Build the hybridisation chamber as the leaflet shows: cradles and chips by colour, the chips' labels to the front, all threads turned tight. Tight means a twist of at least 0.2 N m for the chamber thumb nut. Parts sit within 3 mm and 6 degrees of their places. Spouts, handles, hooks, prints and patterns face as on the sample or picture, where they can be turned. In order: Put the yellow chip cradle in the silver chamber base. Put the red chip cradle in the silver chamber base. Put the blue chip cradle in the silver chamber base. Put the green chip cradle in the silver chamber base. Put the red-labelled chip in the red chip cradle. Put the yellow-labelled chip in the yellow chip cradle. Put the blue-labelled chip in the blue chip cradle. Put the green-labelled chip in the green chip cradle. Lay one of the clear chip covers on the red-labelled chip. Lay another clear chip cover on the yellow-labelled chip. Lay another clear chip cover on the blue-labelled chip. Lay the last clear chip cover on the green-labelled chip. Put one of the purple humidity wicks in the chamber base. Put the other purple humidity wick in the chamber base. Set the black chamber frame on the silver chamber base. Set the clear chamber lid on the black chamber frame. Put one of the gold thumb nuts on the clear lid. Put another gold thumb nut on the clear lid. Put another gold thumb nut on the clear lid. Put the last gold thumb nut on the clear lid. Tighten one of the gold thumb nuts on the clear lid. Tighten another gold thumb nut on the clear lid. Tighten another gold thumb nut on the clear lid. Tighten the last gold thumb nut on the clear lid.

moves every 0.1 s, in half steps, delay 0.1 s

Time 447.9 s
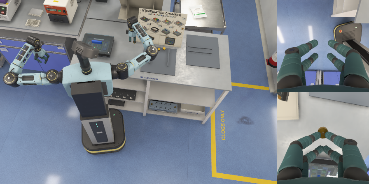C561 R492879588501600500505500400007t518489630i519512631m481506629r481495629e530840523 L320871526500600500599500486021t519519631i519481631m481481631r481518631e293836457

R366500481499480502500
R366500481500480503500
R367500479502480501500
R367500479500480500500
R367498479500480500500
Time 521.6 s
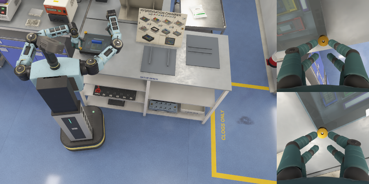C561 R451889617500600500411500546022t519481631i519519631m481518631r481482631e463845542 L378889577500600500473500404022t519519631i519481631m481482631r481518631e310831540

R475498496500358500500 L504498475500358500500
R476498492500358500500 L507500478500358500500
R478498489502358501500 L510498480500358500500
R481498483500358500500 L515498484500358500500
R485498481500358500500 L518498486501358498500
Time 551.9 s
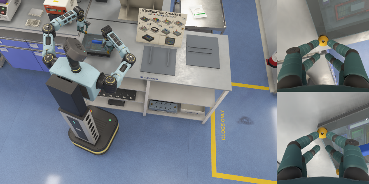C561 R445889571500600499411500546018t519482631i519517631m481515631r481484631e489849510 L385889623500600500461500408018t519518631i519483631m481484631r481515631e336831564

R486494499500402500500t500499500i500501500m500502500 L497494480500402500500r500502500
R481496498500376500500t500501500 L500494477500376500500
R480496497500364500500 L504496475500364500500m500499500
R479498491502360501500t500501500 L511498476500360500500e498490499
R481498485502358501500 L514498478500358500500
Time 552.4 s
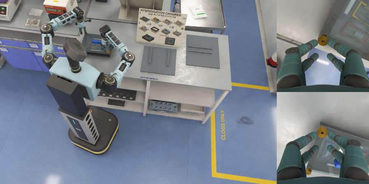C561 R441888571500600499408500461022t519481631i519519631m481518631r481481631e487846511 L385888619500600500547500412021t519519631i519481631m481482631r481518631e332830563

R485500481502358501500 L517498481500358500500
R489498479500358500500 L519498485498358499500
R491500478500358500500 L521498489498358499500
R495500476500358500500 L522498494500358500500
R501498476500358500500 L522498497500358500500
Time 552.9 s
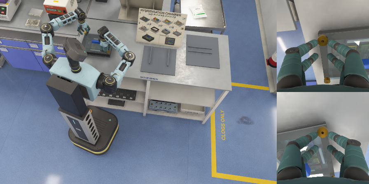C561 R438888568500600500478500402022t519481631i519519631m481518631r481481631e488845511 L388888617500600500599500486021t519519631i519481631m481481631r481518631e333829563

R507498475500358500500 L523498503500358500500
R510498477500358500500 L521498506500358500500
R514500478500358500500 L519498512500358500500e534494505
R516500482500358500500 L513498515500358500500e534492505
R519500485500358500500 L509498517500358500500
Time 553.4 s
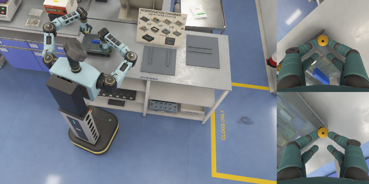C561 R440888563500600500574500433022t519481631i519519631m481518631r481481631e492843509 L393888619500600500561500579021t519519631i519481631m481481631r481518631e338829564

R521498489499358502500 L507498518502358501500
R524498495499358502500 L501498518502358501500
R523498500500358500500 L498498519500358500500
R522498504500358500500 L492498517500358500500
R520500507500358500500 L488500516500358500500
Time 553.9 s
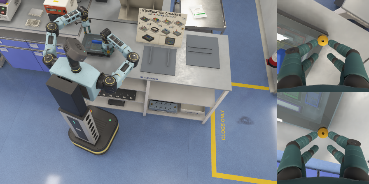C561 R444888563500600500595500530022t519481631i519519631m481518631r481481631e496842507 L393888623500600500462500592021t519519631i519481631m481481631r481518631e343828564

R519500512500358500500 L483500512500358500500
R513500515500358500500 L481500508500358500500
R511500518500358500500 L479500504500358500500
R505500519500358500500 L477500500500358500500
R500502520500358500500 L478502496500358500500e488490496
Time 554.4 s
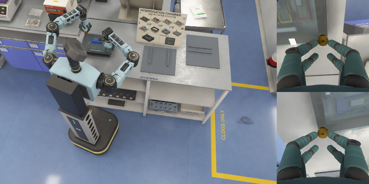C561 R448889566500600500521500598022t519481631i519519631m481518631r481481631e496840507 L390889626500600500401500513021t519519631i519481631m481481631r481518631e343828564

R498504516500380500500t500505500i500495500m500495500r500506500 L480502493500380500500t500495500i500506499m500504500r500496500
R498504509502418501500 L488502493500418500500
R500502503502456501500t500505500i500495500m500495500 L494500495500456500500t500495500i500506500m500504500r500496500
Rt500505500i500495500m500495500r500506500 Lt500495500i500505500m500504500r500496500
R501500498t500505500i500495500m500495500r500506500 Lt500495500i500504500m500504500r500496500
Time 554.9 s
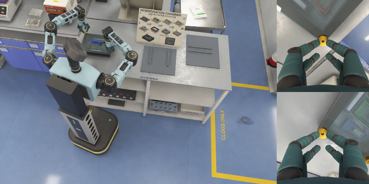C561 R447889569500600500455500589013t519486631i519515631m481514631r481487631e494839508 L386889625500600500415500448011t519514631i519487631m481485631r481515631e340827564

Rt500506500i500494500m500495500r500506500 Lt500495500i500505500m500504500r500496500
Rt500501500i500494500m500495500r500506500 Lt500500499i500501500m500504500r500496500
Ri500499499m500495500r500505500 Lt500500499m500504500r500496500
R500504497500510500500t500508497i500490496m500492497r500508497 L502502497500508500500i500500499m500504500r500496500
R503504490500550500500t500518492i500477488m500480488r500520488 L508500499500550500500m500504500r500496500
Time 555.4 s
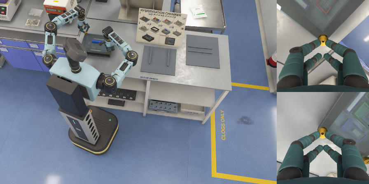C561 R447889569500600500454500589008t519487632i519512632m481508632r481494632e494839508 L386889625500600500415500447008t519513631i519488631m481491631r481509631e341827564

R503502482500596500500t500526486i500465478m500469478r500531477 L514500501500596500500m500504500r500496500
R503502477500630500500t500528484i500463475m500468476r500532475 L522500501502630501500t500496498i500508497m500506497r500494497
R499502474498646499500 L524500498502644501500t500486494i500523489m500519489r500481489
R494502475498650499500e508514493 L523500493502648501500t500478488i500534479m500530478r500470478
R490502477498652499500e502516497 L521500489500648500500t500476486i500536476m500532476r500469476
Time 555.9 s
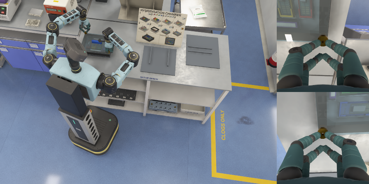C561 R447889566499600500528500596008t517488632i519512632m481505630r481496630e496840507 L390889626500600500402500521008t519513631i519488631m481494630r481505630e343828564

R486502479500652500500e497518500 L518500483500648500500m500531477r500469477
R481502483500652500500e492516504 L516500479500648500500
R478502486498652499500e487512508 L511500476500650500500
R476502492498652499500e487506508 L505500474500650500500
R475502496499652502500e482510511 L501498473500650500500
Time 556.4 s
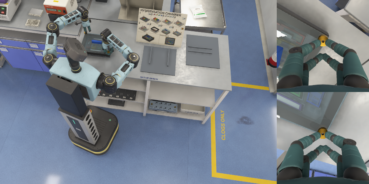C561 R444889562500600500598500518008t517488632i519512632m481505630r481496630e496843506 L394889622500600499474500597008t520512631i519488631m481495630r481505629e344829565

R476502502499652502500 L495498474501648498500
R477502507499650502500 L490498477501648498500
R479502511500650500500 L486500479501648498500
R483502515500650500500 L482500484500650500500
R488502519502652501500 L480500487500650500500
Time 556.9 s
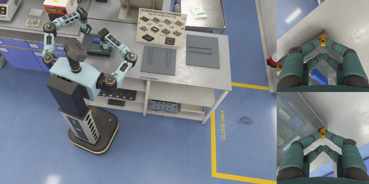C561 R440889564501600500561499421008t517488632i519512632m481505630r481496630e492844509 L392889618500600500574500567008t520512631i519488631m481495630r481505629e338829564

R493502520502652501500 L478500493501650498500e481498495
R497502520502652501500 L477500497501648498500
R501502521502652501500 L478500503501648498500
R507502520502650501500 L480500507501650498500
R512502517502650501500 L482500511501650498500
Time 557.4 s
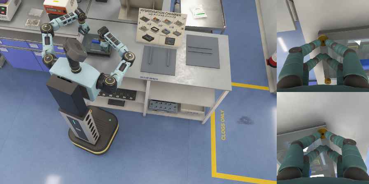C561 R439889569501600500457500410008t517488632i519512632m481505630r481496630e488845511 L387889617500600500593500464008t520512630i519488631m481495630r481505629e333829563

R516502515502652501500 L485500516500650500500
R520502510502652501500 L488498519500650500500
R521502506503652500500 L494500521500650500500
R523502500503652500500 L499500522498648499500
R521502496503644500500t501527485m500469477r500530477e509520492 L504498521498640499500t499476487m500530478r500470478
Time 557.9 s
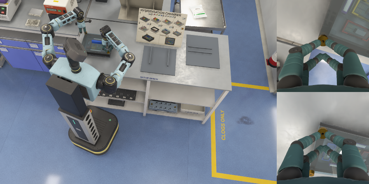C561 R443889571500600499400500498008t517488632i519512632m481505630r481496630e487847511 L384889621500600500510500400008t520512630i519488631m481495630r481505629e333831563

R516502495502602501500t501520489i500472483m500478485r500522485e504520495 L505498514500600500500t499483491i500527484m500521486r500479486
Rt501506496i500491494m500497496r500502496e501510498 Lt499495498i500509496m500503497r500498497
R504502498501518498500t501495499i500505499m500511500r500488500 L501498498500516500500t499505500i500495500m500488501r500512501
R500500500501500498500t501493499i500507499m500513501r500486501 L501496496500498500500t499506501i500493501m500487502r500513502
R497496500501478498500t501493501i500508501m500511502 L499494494500476500500t499507501i500492500
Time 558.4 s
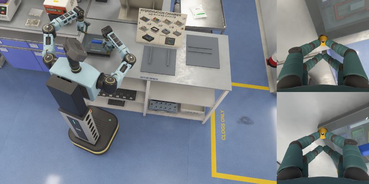C561 R445889571500600500413500550010t518487630i519513630m481510629r481491629e489850510 L385889623500600500457500410010t519514630i519487630m481490630r481510629e336832564

R493494500500454500500t500494501i500505501 L498494489500454500500t500504500i500495500m500494501
R487494500500420500500t500499501 L498494483500418500500t500501500i500498500
R483494499500390500500 L500494477500388500500e490492497
R480496497500370500500t500501500 L501496476500368500500r500501500e490490497
R480498493500362500500 L507496475500362500500e492490497
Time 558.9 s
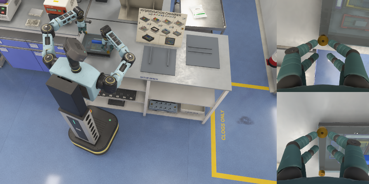C561 R443889572500600500400500501022t519481632i519519631m481518631r481482631e488848511 L384889621500600500507500400022t519519631i519481631m481482631r481518631e334831563

R481498488500358500500 L511498478500360500500e498496499
R482500484500358500500 L516498479500358500500e503496500
R486498482502358501500 L518498483500358500500e507494500
R489498479499358502500 L521498486500358500500
R494498475499358502500 L522498491500358500500
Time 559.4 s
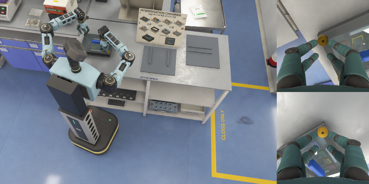C561 R439888569500600500448500414022t519481631i519519631m481518631r481481631e487846511 L387888617500600500590500456021t519519631i519481631m481482631r481519631e333829563

R497500475500358500500 L524498495500358500500
R504500475500358500500 L523500500500358500500
R508500476500358500500 L522498504500356500500
R513498477500358500500 L518498509500356500500
R516498479500358500500 L516498512500358500500
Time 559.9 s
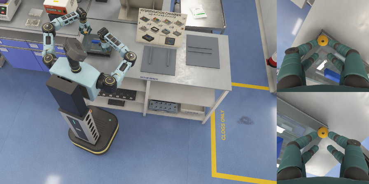C561 R439889565500600500549500413022t519481631i519519631m481518631r481481631e491844510 L392888618500600500583500556021t519519631i519481631m481482631r481519631e336829563

R518498483500358500500 L513498515500358500500
R520500487499358502500 L509498517502358501500e530496503
R523500493499358502500 L504498518502358501500e530492503
R522498497500358500500 L500498520502358501500
R523498503500358500500 L495498519500358500500
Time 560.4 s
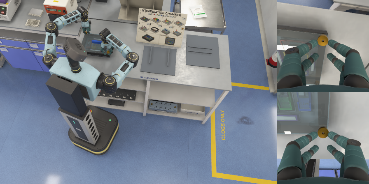C561 R443889562500600500600500499022t519481631i519519631m481518631r481481631e495842507 L393888622500600500492500600021t519519631i519481631m481482631r481519631e342828564

R521498506500358500500 L489498517500358500500
R520500510500358500500 L485498513500358500500
R516500512500358500500 L482498511500358500500
R512500517500358500500 L480498507500358500500
R508500519500358500500 L478500503500358500500
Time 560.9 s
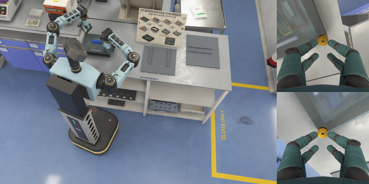C561 R447889564500600500551500586022t519481631i519519631m481518631r481481631e497841506 L391888626500600499410500543021t519519631i519481631m481482631r481519631e344828564

R503502520500358500500 L478502499502358501500
R498504519500364500500t500506500i500495500m500495500r500504500 L479504494500366500500t500495500i500505500m500505500r500494500
R498504513500398500500 L483504492500400500500
R498502506502438501500t500506500i500495500m500495500r500504500 L490502493500438500500t500495500i500505500m500505500
R500500500502472501500t500506500i500495500m500495500r500504500 Lt500495500i500505500m500505500r500494500
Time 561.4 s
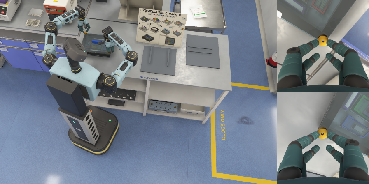C561 R447889569500600499462501592014t519485632i519515631m481515631r481484631e494840508 L387889626500600500411500454014t519515631i519485631m481485631r481514631e341828564

Rt500506499i500495500m500495500r500504500 Lt500495500i500505500m500505500r500494500
Ri500495500m500495500r500504500 Lt500495500i500505500m500505500r500494500
Rt500501499i500499499m500495500r500504500 Lt500499500i500501500m500505500r500494500
Rm500495500r500504500 L501502498500500500500m500505500
Ri500500499m500495500r500504500 Lt500493497i500509496m500507497r500493497
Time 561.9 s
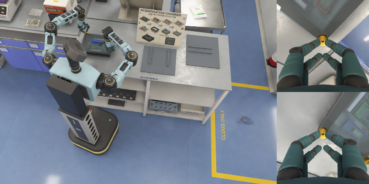C561 R447889569500600500454500589009t519487632i519513631m481508631r481490631e494840508 L386889625500600500415500447009t519512632i519487632m481492631r481507631e340827564

R504502495500528500500m500497500r500504500 L506500499500526500500t500483492i500523488m500519488r500480488
R504502488500574500500r500505500 L512500501500574500500t500475486i500535478m500530478r500469477
R505502481500616500500t500505498i500493497m500492496r500507497 L519500502500616500500t500473484i500538474m500532476r500468475
R499502474501638498500t500515493i500479490m500479487r500520488 L524500498500638500500e526502502
R494502475501648498500t500523488i500468481m500468477r500531478e506516495 L525500494502646501500
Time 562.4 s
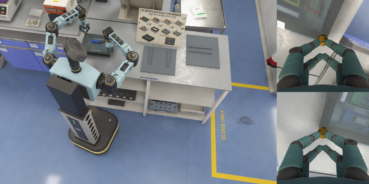C561 R448889567500600500496500600009t518488631i519512631m481505631r481493631e495840507 L388889626500600499401500488008t519512632i519487632m481495630r481504630e342828564

R491502476500650500500t500525486i500465477m500466474r500532476 L524500488501650498500
R486502479500652500500m500467475 L522500484500652500500
R482502481500652500500 L519500479500650500500
R479500484500652500500 L514500475500650500500
R477502490500650500500 L508500473500650500500
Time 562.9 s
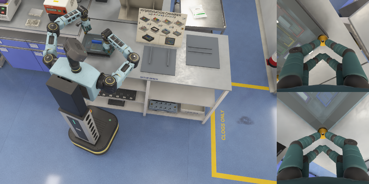C561 R445889563500600500587500549008t517488631i519512631m481504630r481494630e497843506 L393889624500600500444500583008t519512632i519487632m481495630r481504630e344828565

R476502495500650500500 L503500472500650500500
R476500499499650502500 L498500473500650500500
R476500505499652502500 L492500474500650500500
R480500510499652502500 L487500475500650500500
R482500514500650500500 L483500479501650498500e474498495
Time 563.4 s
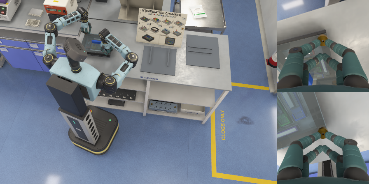C561 R441889563500600500583500444008t517488631i519512631m481504630r481494630e494844508 L393889619500600500548500588008t519512632i519487632m481495630r481504630e340829564

R487502518500650500500 L479500484500650500500
R491502518500648500500 L476500489500650500500
R494500521502648501500 L475500493500650500500
R501500521502648501500 L476500499500650500500
R505500519502650501500 L476500505500650500500
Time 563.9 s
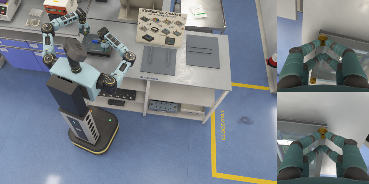C561 R439889567500600500488500401008t517488631i519512631m481504630r481494630e489845510 L389889616500600500600500496008t519512632i519487632m481495630r481504630e334829563

R511500518500650500500 L479500511500650500500
R513500515500650500500e490518500 L482500514500650500500
R517500511500648500500e494520498 L485500519500650500500
R521500506502648501500e502514497 L491500521500650500500
R522500501502650501500e506514495 L496500522500648500500
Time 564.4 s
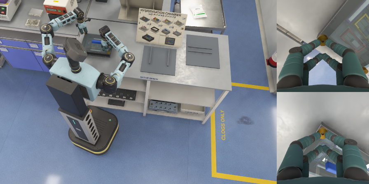C561 R442890571500600499403500476008t517488631i519512630m481504630r481494630e487848511 L384889620500600500531500405008t519512632i519487632m481495630r481504630e333831563

R522500497501650498500 L500500523501648498500
R519500495500622500500t501522488i500469481m500471479r500528480 L504500518500622500500t499476487i500535478m500528481r500472480
R511500496500576500500t501511494i500482491m500486491r500514491 L504500511500576500500t500487493i500520489m500513491r500487491
R505500496502532501500t501499499i500500499m500507499r500495499 Lt500501498i500502497m500494499r500507499
R501498498501506498500t501494501i500507501m500514501r500488501 L501498498500506500500t500506499i500494499m500487501r500514501
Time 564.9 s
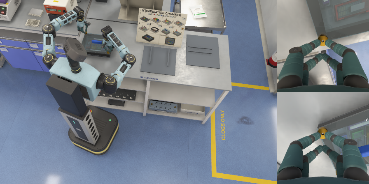C561 R445890571500600499413500549008t517488631i519512630m481504630r481494630e488850510 L384889623500600500459500409009t519512631i519487631m481494629r481505630e336832564

R498496499501486498500t501493501i500508501 L501496496500486500500t499507500i500493500
R496494499500466500500t501493501i500508501m500510501 L499494492500466500500
R491494498500436500500i500503500 L498492486500436500500t500502501i500497501
R486496499500402500500t501500500i500501500r500498500 L499494479500402500500e490488497
R481496498500378500500t500501500 L501496476500378500500e486488495
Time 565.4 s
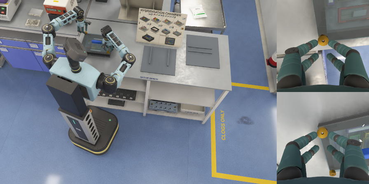C561 R444889571500600500404500528023t519480631i519519631m481518631r481483631e488849510 L384889622500600500480500402022t518519631i519481631m481482631r481518631e335832563

R478498496502364501500r500499500 L504496475500364500500
R479498491502360501500 L508498476500360500500
R482498487500358500500 L514498478500358500500
R485498483500358500500 L516498482500358500500
R487498480500358500500 L519498485500358500500
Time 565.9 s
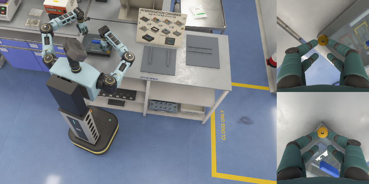C561 R440889570500600500425500434021t519481631i519519631m481519631r481482631e487847511 L386889618500600500572500430021t519519632i519481631m481482631r481518631e332830563

R490498477500358500500 L521498489500358500500
R497500475500358500500 L523498493500358500500
R502500474499358502500 L524498498500358500500
R507500475499358502500 L523498503500358500500e530494507
R510498477500358500500e517498491 L520498507500358500500e531492506
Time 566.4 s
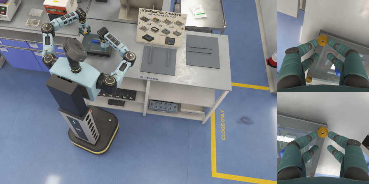C561 R438889566500600500520500402021t519481631i519519631m481519631r481482631e490845510 L390889617500600500596500527021t519519632i519481631m481482631r481518631e335830563

R513498480500358500500 L519498512500358500500
R516498482500358500500 L515498514500356500500
R521498486500358500500 L512498517500358500500
R523500490500358500500 L505498519500358500500
R523500493500358500500 L501498518500358500500
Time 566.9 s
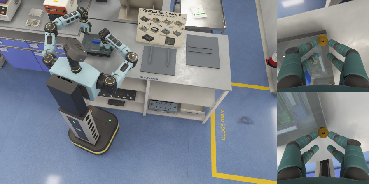C561 R442889563500600500595500469021t519481631i519519631m481519631r481482631e494844508 L394889620500600500524500597021t519519632i519481631m481482631r481518631e340829564

R521500499500358500500 L495498519500358500500
R522498504500358500500 L492498517500358500500
R521498509500358500500 L488498516500358500500
R519498512500358500500 L485498513499358502500
R513500515500358500500 L481500508499358502500e509496502
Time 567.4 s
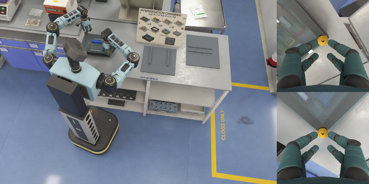C561 R446889563500600500574500567021t519481631i519519631m481519631r481482631e497842506 L392889625501600500427501569021t519519632i519481631m481482631r481518631e344829565

R509500517500358500500 L479500504500358500500e500490500
R504502518500358500500 L478500499502358501500
R500504520500358500500 L476502495502358501500
R499504517500380500500t500505500i500495500m500496500r500505500 L480502493500380500500t500494499i500506499m500504500r500495500
R499502512500418500500 L488502493500418500500
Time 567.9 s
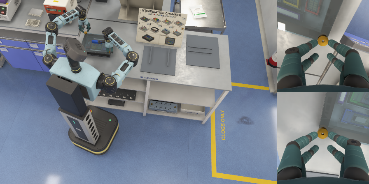C561 R447889568500600500480500598021t519481631i519519631m481519631r481482631e495840507 L388889626500600500404500472021t519518632i519481631m481482631r481518631e342827564

R499500504500456500500t500505500i500495500m500496500 L494500495500458500500t500494500i500505500m500504500r500495500
Rt500505500i500495500m500496500r500505500 L498500496500482500500t500495500i500504500m500504500r500495500
Rt500506500i500495500m500496500r500505500 Lt500496500i500504500m500504500r500495500
Rt500506500i500495500m500496500 Lt500500499i500505500m500504500r500495500
R501502498t500501499i500499500m500496500r500505500 Lt500500499i500500499m500504500r500495500
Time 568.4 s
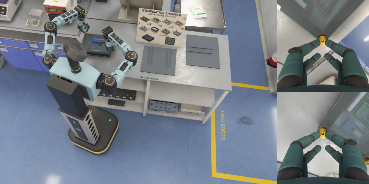C561 R447889569500600499454501589009t519488632i519512631m481513631r481489631e494840508 L386889625500600500415500447009t519512632i519487631m481488631r481511631e340827564

Ri500500499m500496500r500505500 Li500500499m500504500r500495500
R501504496503510500500m500496500r500505500 L502500497500510500500i500499500m500504500r500495500
R503502490501550498500m500496500 L508500499500550500500t500501500m500504500r500497500
R503502482500596500500t500501500m500495500 L516500502500596500500m500504500
R503502477500630500500t500505499i500493498m500493497r500507497 L522500501500630500500t500496498i500507497m500507497r500492496
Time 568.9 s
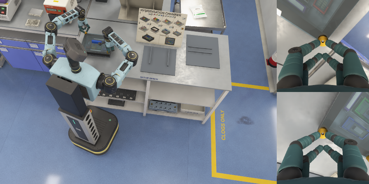C561 R447889568500600500476500597008t518488631i519512631m481508631r481494631e495840508 L387890626500600500405500469010t519513631i519487631m481492631r481506632e342827564

R499502474500646500500t500514494i500479490m500480489r500521488 L524500498502644501500t500486494i500521490m500520489r500478488
R494502475500650500500t500522488i500468480m500469478r500532477 L523500493502648501500t500478488i500531480m500531478r500467476
R490502477500652500500t500524486i500465477m500467476r500534474 L521498489500648500500t500476487i500534478m500533476r500466474
R485502481500652500500m500468476e498518499 L518498483500648500500
R481502483500652500500 L516498479500648500500
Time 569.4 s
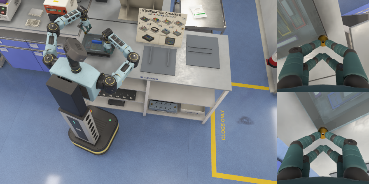C561 R447890564500600500566500575007t519488631i519512631m481506630r481496630e497841506 L392890625500600500420500561007t519512630i519489630m481494630r481504631e345829565

R478502489500650500500 L510498477501650498500
R476502492500650500500 L507500475500650500500
R476502499500650500500 L501500473500650500500
R478502503500652500500 L497500475500648500500
R478502509500652500500 L491500476501648498500e477498497
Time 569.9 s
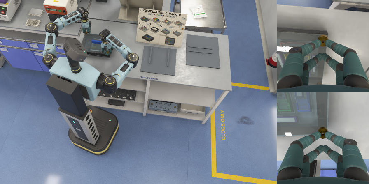C561 R442890562500600500597500475007t519489631i519512631m481506630r481496630e495844507 L394890620500600500518500598007t519512630i519489630m481494630r481503631e342829564

R480502513500652500500 L486500479501648498500
R485502516502650501500 L483500482500650500500
R488502519502650501500 L480500487500650500500
R494502521502650501500 L479500491500650500500
R499500522502652501500 L478500496500648500500
